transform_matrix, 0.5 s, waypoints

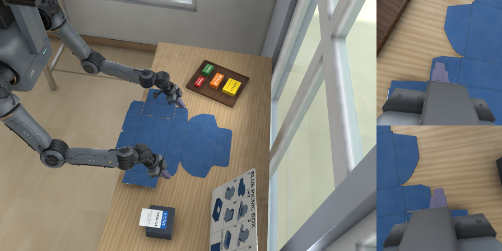R 681 -233 826, 51 0 -86, 1 -100 0, 0. L 680 193 825, 50 0 -87, 0 -100 0, 0. Base. Camera 834 -971 2324, -5 57 -82, 99 16 4
right matrix: 0.863 0.007 0.505 0.681 0.007 -1.000 0.003 -0.233 0.505 0.001 -0.863 0.826; gripper: 0.000
left matrix: 0.866 -0.001 0.499 0.680 0.000 -1.000 -0.002 0.193 0.499 0.001 -0.866 0.825; gripper: 0.000
base: 0.000 0.000 0.000

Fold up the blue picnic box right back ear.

right matrix: 0.865 0.007 0.502 0.681 0.005 -1.000 0.005 -0.230 0.502 -0.002 -0.865 0.819
left matrix: 0.866 -0.001 0.499 0.680 0.000 -1.000 -0.002 0.193 0.499 0.001 -0.866 0.820
